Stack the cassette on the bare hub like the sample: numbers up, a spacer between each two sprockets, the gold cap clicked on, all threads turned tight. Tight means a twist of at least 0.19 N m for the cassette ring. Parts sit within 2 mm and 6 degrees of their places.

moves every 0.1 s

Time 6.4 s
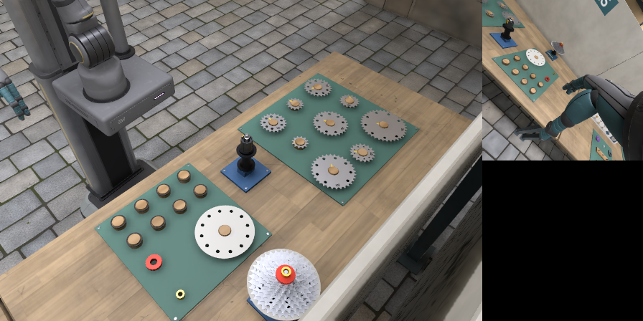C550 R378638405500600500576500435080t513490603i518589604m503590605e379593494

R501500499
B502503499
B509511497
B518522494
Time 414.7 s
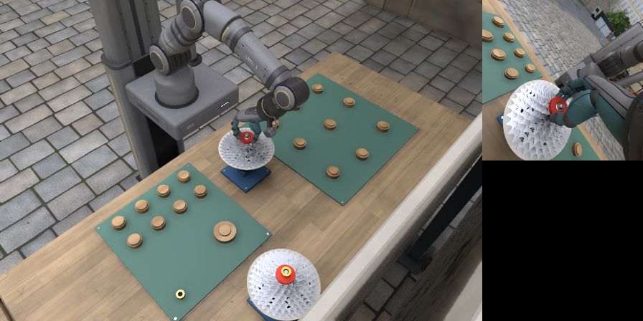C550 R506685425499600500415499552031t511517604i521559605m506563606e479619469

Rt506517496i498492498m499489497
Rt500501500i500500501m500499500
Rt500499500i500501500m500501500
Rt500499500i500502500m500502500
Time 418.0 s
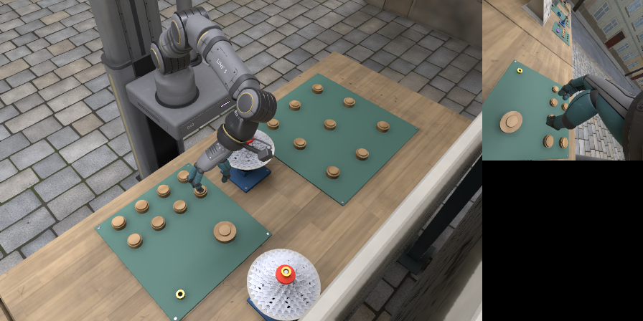C550 R485672375500600500408500461045t513510604i520568605m506569605e472624457

R481518455500476500500
R482520456500475500500
R482522456500475500500
R482524457499475499500
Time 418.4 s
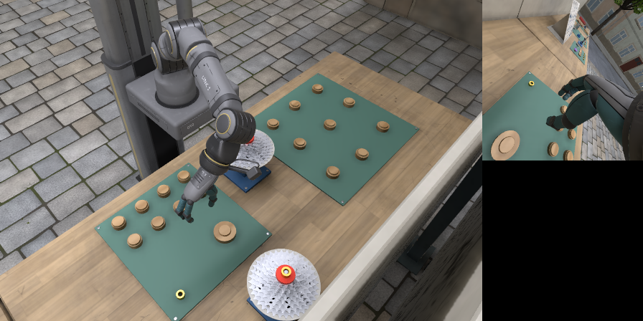C550 R480678362499600501420500440045t513510604i520568605m506569605e469628451

R482526458499476499500
R483528460499476499500
R484530461499476499500
R485533463499476499500
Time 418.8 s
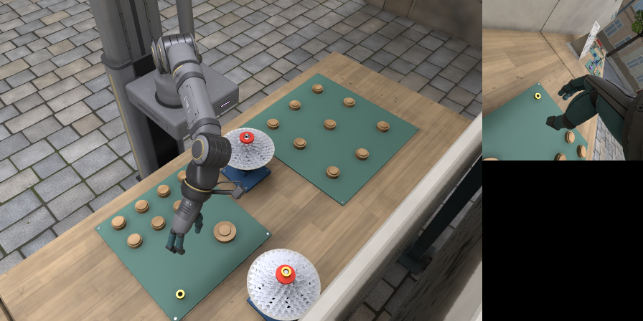C550 R473687347499600500442500418045t513510604i520568605m506569605e464634445

R486535464499476499500
R487538468500476499500
R488540471500477499500
R490542477500480499500
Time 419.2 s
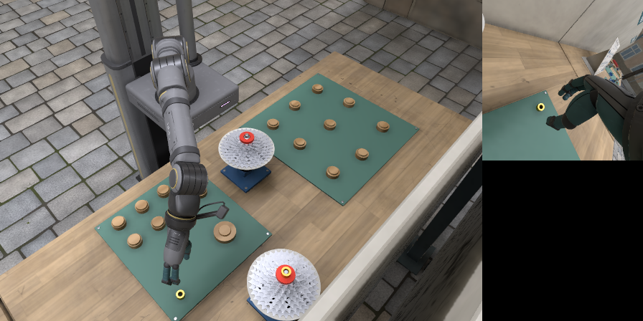C550 R468699336500600501466500406045t513510604i520568605m506569605e458645438

R493542482499485500500
R496536489499490500500
R498528494499494500500
R499516497
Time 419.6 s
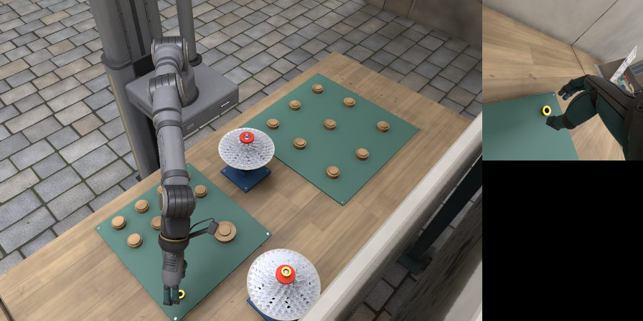C550 R467710331500600500480500402045t513510604i520568605m506569605e456656434

hold
hold
hold
hold
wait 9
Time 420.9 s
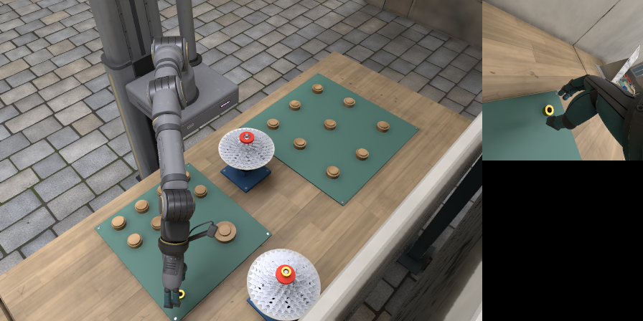C550 R466713331500600500481500402045t513510604i520568605m506569605e456657434

R501504501t500505500i500495500m500495500
R501509501
R501514501t500505500i500495500m500495500
R501516501t500504500i500498500m500498500
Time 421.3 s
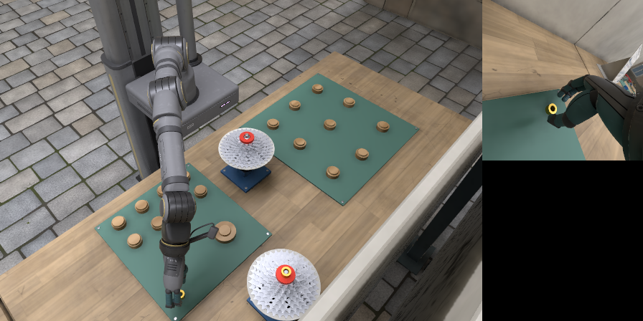C550 R467716331500600500481500402036t513515604i520563605m505564605e456657434

R501515501t501514497i499494499m500494498
R500513501t500503500i500499500m500498500
R500509500t500498500m500500501
R500505500m500502501
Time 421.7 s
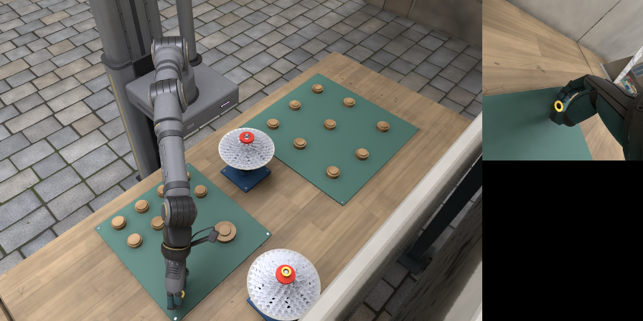C550 R467721331500600500481500402030t513519604i520562605m506562605e456659434

hold
Rm500501500
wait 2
Rt500505500i500495500m500494500
Rt500511500i500490500m500488500
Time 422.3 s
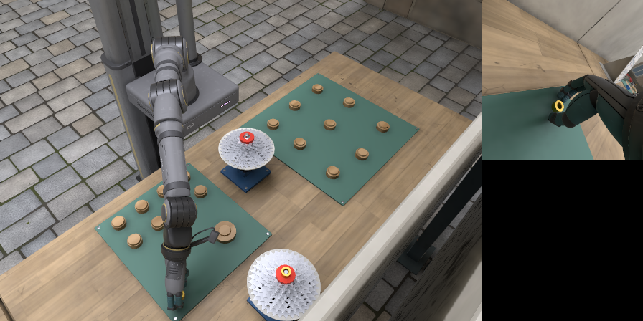C550 R467721331500600500481500402029t513518604i520560605m506560605e456659434

Rt500511500i500489500m500488500
Rt500502500i500499500m500499499
Rt500505498i500498499m500498498
Rt501510497i499497499m499496498
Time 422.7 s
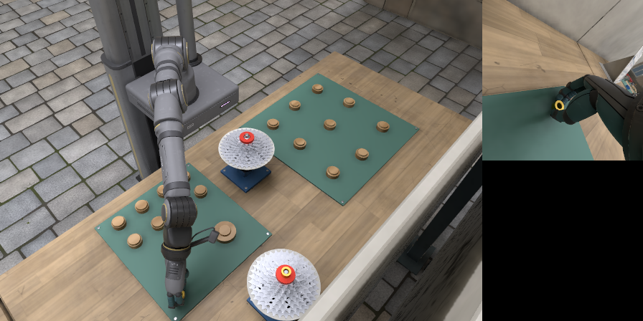C550 R467721331500600500481500402017t513525604i520554605m506554605e456659434

Rt501513496i499494498m499493498
Rt501510497
R500496500
R501489501t500505499i500498500m500496499
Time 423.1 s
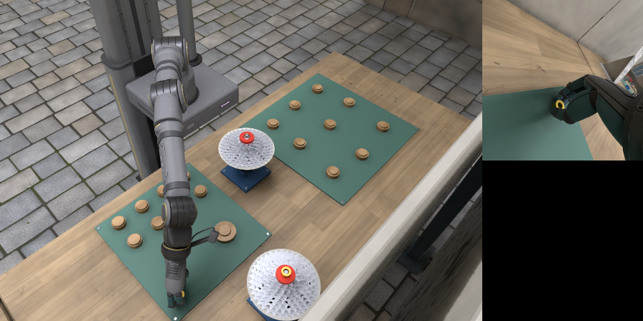C550 R467720331500600500481500402012t513528603i519552604m505553605e456659434

R502479505m500496498
R505470512e495464508
R509461522t500506498i500497499m500495498
R514457533
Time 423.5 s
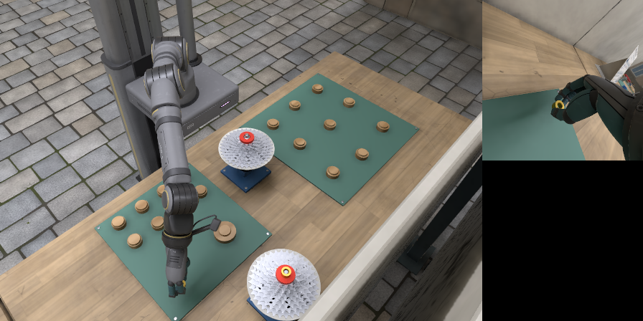C550 R469711335500600499481499402013t513527604i520552605m505553605e455649436

R518456543
R520459550t499508498m500495498
R522462554501500500500t500510497i499497499m500494498
R522465557t500511497i499496499
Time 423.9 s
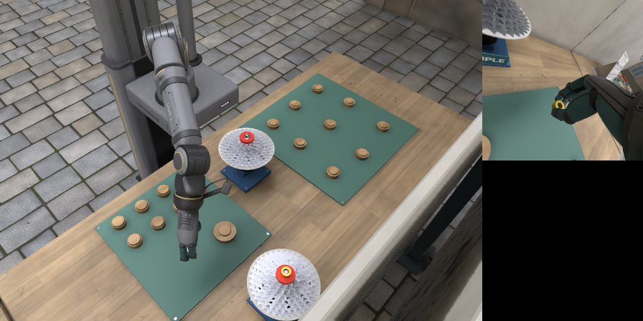C550 R475697351500600499481499402012t513527604i520551604m505553605e456628448

R524467558m500493498
R524470559
R524472559m500493497
R525474559
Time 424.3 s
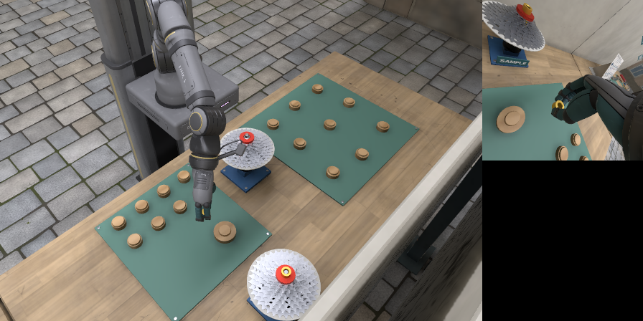C550 R483688370500600499481499402012t513527604i520551605m505553605e458615463

R525475560
R526477561
R526479561
R526481561
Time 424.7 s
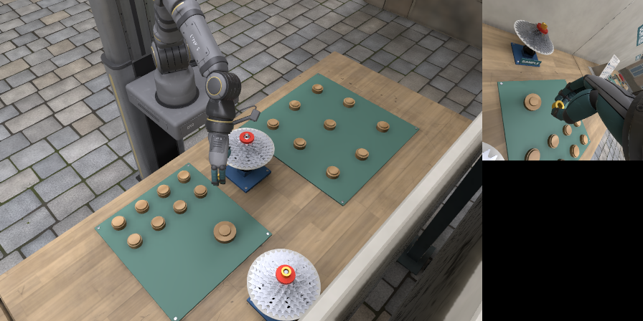C550 R491681388500600499481499402012t513527604i520551605m505552605e457607479

R526483562
R526484562
R527488562
R526492560
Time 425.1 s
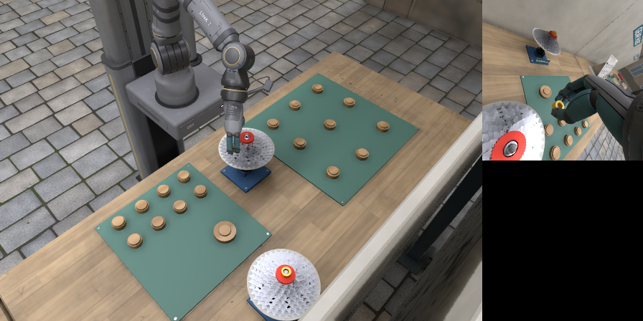C550 R500675411500600499481499402012t513527604i520551605m505552605e454604492

R523498554
R519504545
R514510532
R509514518t499506498i500498499m500495498
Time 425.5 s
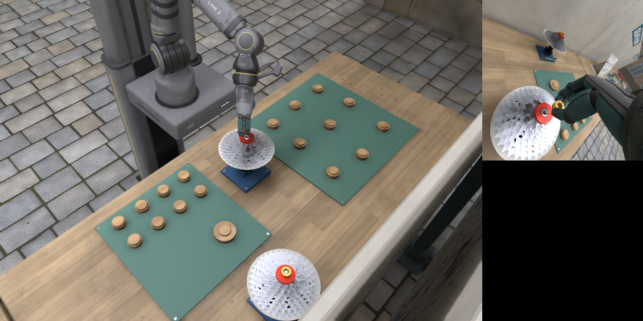C550 R506677425500600499481499402012t513527604i520551605m505552605e452604499

R504513508
hold
Rt499507498
hold
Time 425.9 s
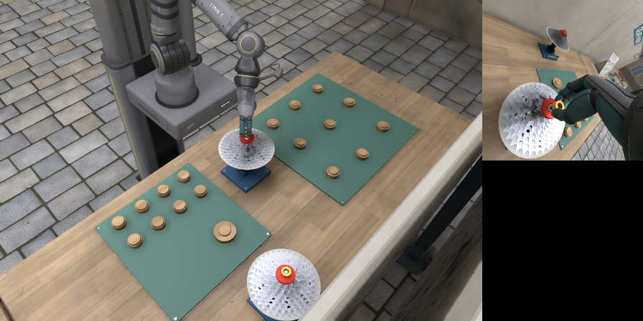C550 R507679426500600500481500402012t512526604i520551604m505552605e452604499

hold
R500500499
hold
R500501498
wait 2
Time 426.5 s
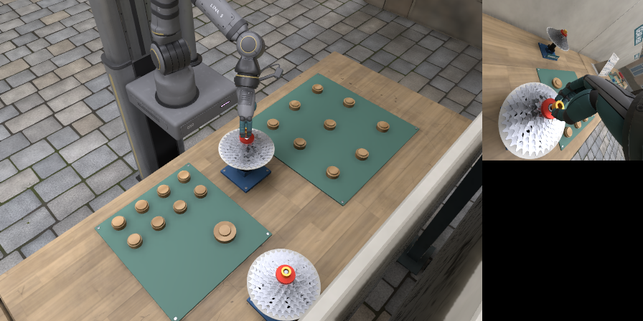C550 R507680426500600500481500402012t512526604i520551604m505552605e452604498

hold
Rt501507498i499499500
hold
hold
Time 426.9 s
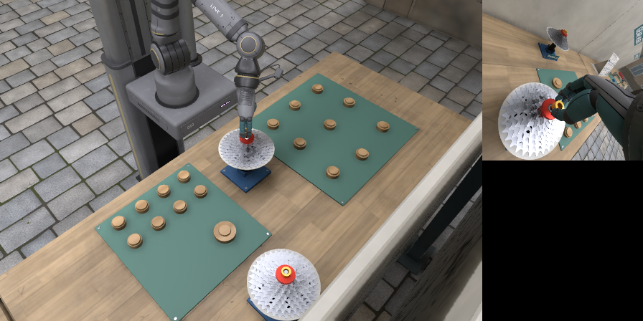C550 R507680426500600500481500402013t512526604i519551605m505552605e452604498

hold
hold
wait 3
R501501499498500498500
R501502499497500497500
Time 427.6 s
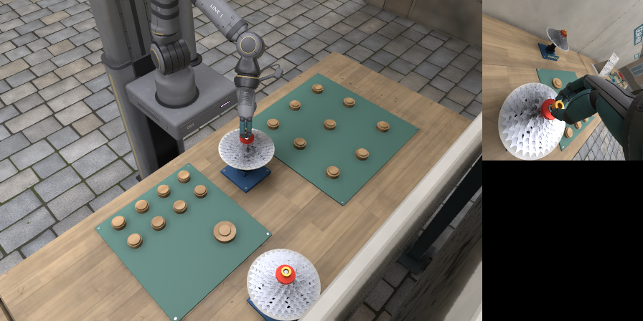C550 R507680426501600499481499402013t513526604i519552605m505552605e452604498

R501503499
R500503499
R500504499
R500504499
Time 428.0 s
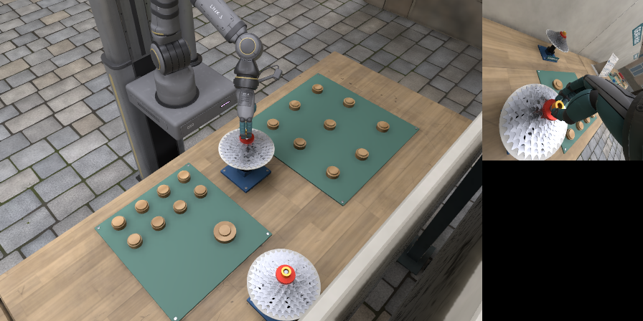C550 R507681426502600497481498402013t513526604i519552605m505552605e452604499

R500504499
R500504499
hold
R500502499
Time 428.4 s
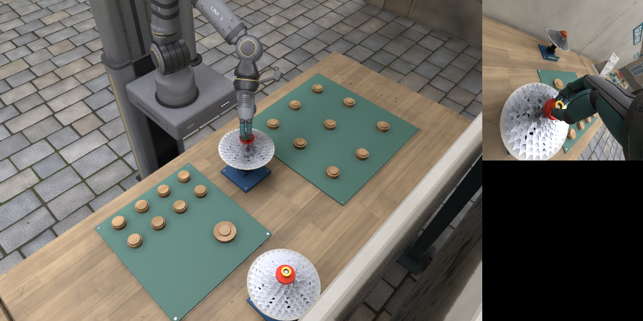C550 R507682426502600497481498402013t513526604i519551605m505552605e452604498

hold
hold
hold
Rt500504499i500499500m500497499
Rt499500500i500501500m500499500
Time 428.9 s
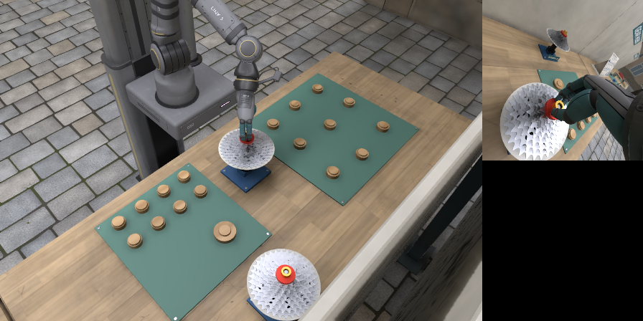C550 R507682426502600497481498402013t513526604i519552605m505552605e452604498

Rt500499500m500501500
Rt500498500i500502500m500502500
Rt500498500i500502500m500503500
Ri500502500m500502500
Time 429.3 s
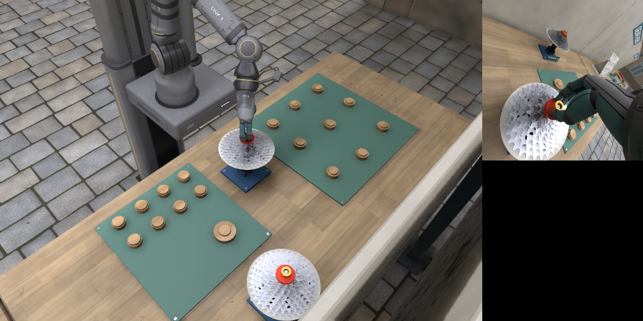C550 R507682426502600497481498402016t513524604i519553605m505554605e452604498

hold
Rt500499500i500502500m500502500
R500498499
R500494499502500502500t500498501i501502501
R500491499503500503500
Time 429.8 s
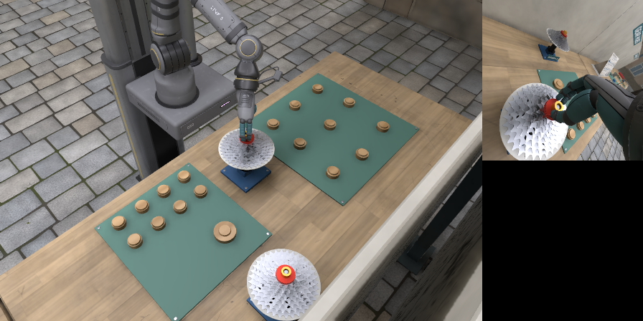C550 R507681426501600498481498402022t512522604i520556605m506557605e452604498

R500490499
R500492500
R500494500
hold
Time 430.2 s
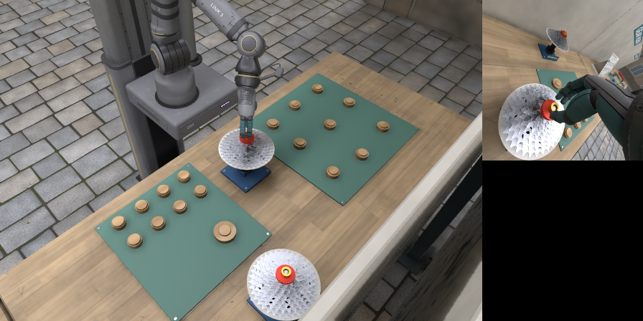C550 R507679426500600500481500402023t512521605i520557606m506557605e452604498

hold
hold
Rt500505500i500496500m500497500
Rt500507500i500494500m500495500
Ri500493500m500495500
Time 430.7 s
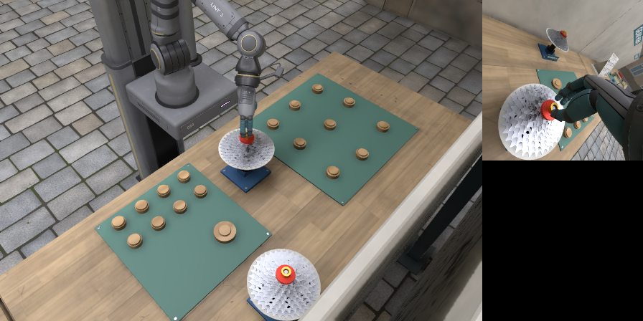C550 R507679426500600500481500402015t512526605i520553606m506554605e452604498

Rt500506500i500494500m500495500
Rm500495500
Rt501504499i499497499m500498500
Rt501513496i499493498m499494498
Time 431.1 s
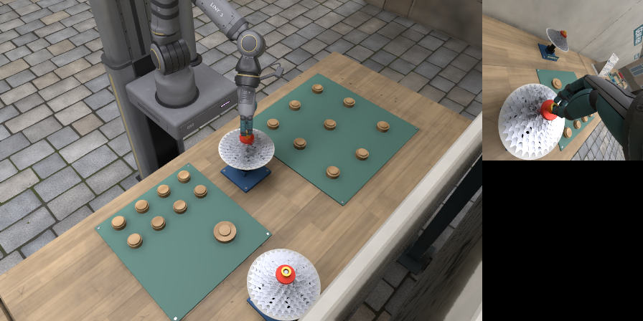C550 R507679426500600500481500402006t512530605i520548606m506549605e452604498

R500502499t500501500i500499500m500498500
R500504499i500501500
R500506499
R500507499
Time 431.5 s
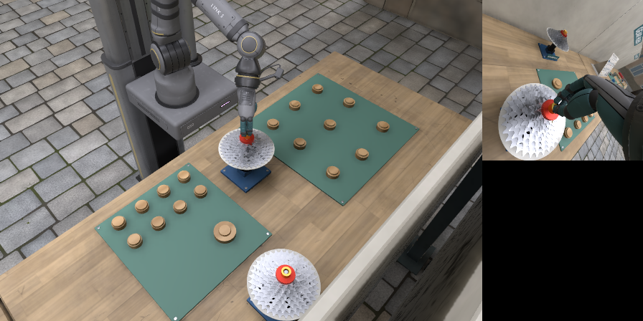C550 R507680426500600500481500402002t512533604i520547605m505547605e453604498

R500508499
R500510499t500498500
R500512499m500502501
R500514499t501499500
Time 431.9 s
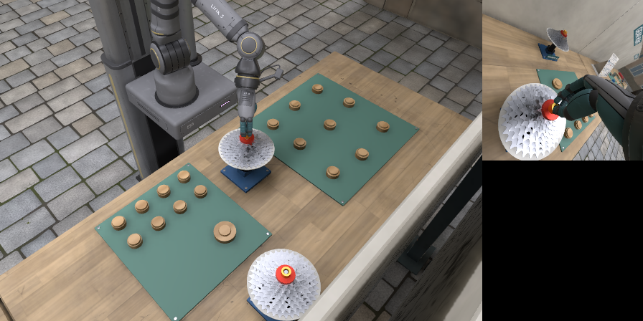C550 R507680426500600499481499402003t512531604i520547605m505546604e453604498

R500515500m500503502
R500516499
R500517499t501500500
R500516499t501505499i500498500m500500501
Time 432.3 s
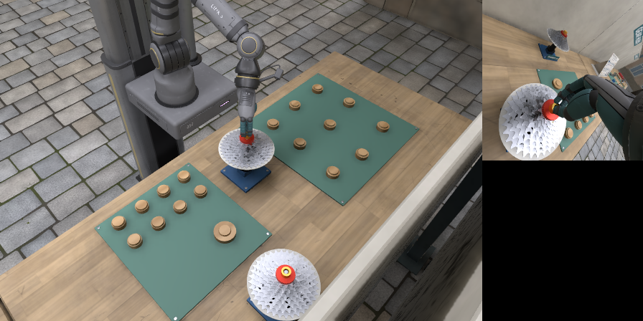C550 R507680426500600499481499402003t512531604i520547605m505546603e453604497

R499511499t502510497i499496499m500498500
R499504500m500498500
R499499500t502512496i499496498m500497500
R499495499t502513496i499495498
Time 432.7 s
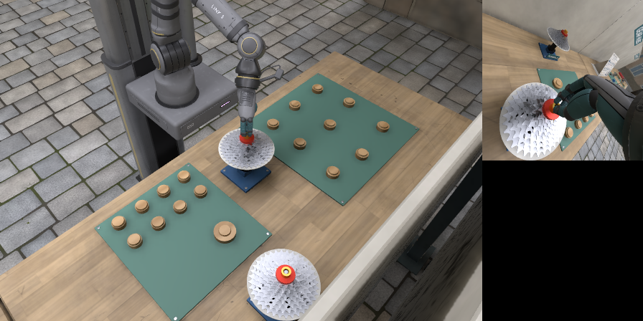C550 R507680426500600500481500402001t512533604i520547605m505545603e453604498

R499492499t502512496i499495498
R499490498t502509497i499496498
Rt501504499i500498499m500501500
R500496499t500493502i501503501m500503502
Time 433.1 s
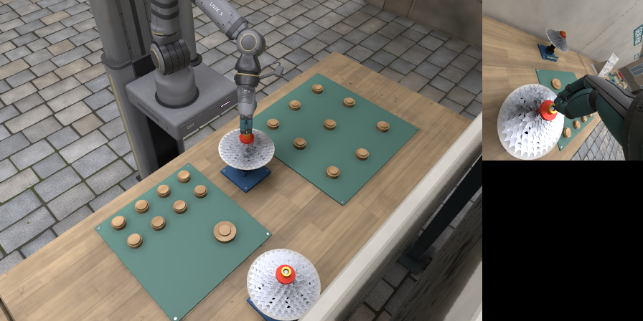C550 R507678426500600500481500402000t513537603i519545604m505545604e452604499

hold
hold
hold
R500494499t500496500i500503500m500503500
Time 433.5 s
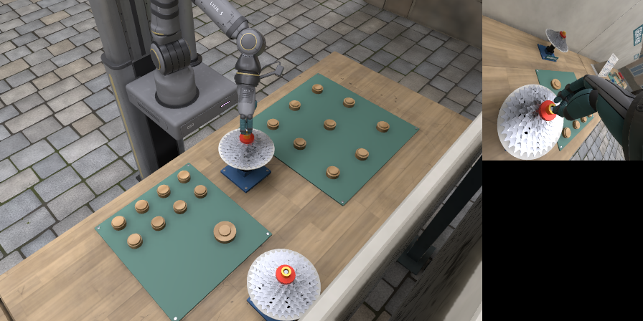C550 R507677426500600500481500402003t513531604i520548605m505547605e452604499

R500487500t500491500i500508500m500509500
R500477499t500486500i500514500m500514500
R500468500t500483500i500517500m500517500
R500458499t500481500i500518500m500518500
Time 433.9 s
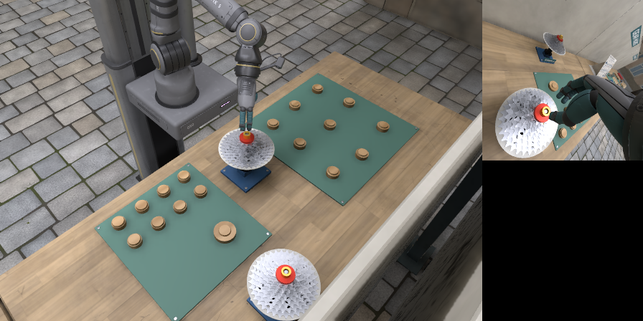C550 R507670426500600500481500402033t513517604i520563605m505562605e451604500

R500452499t500481500i500518500m500519500
R500453499t500484500i500515500m500515500
R500458499
R500467500
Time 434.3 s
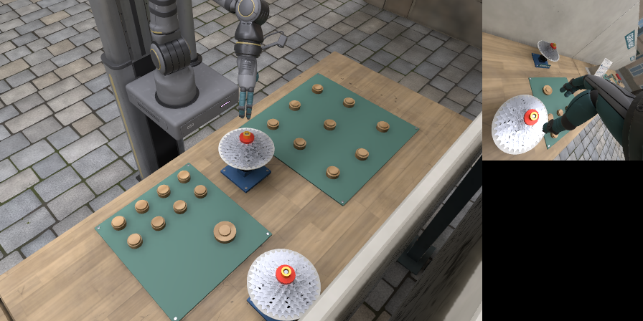C550 R507656426500600500481500402066t513500605i520579605m505579606e449604502

R500476500
R500486499
hold
hold
